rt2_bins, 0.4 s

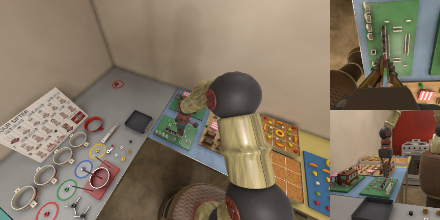R 491 189 83, 0 0 -100, 97 -25 0, 6. Base. Camera 49 210 935, 57 12 -81, 21 -98 0

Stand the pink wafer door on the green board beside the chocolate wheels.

0 128 128 122 128 128 128 241 128 128 128
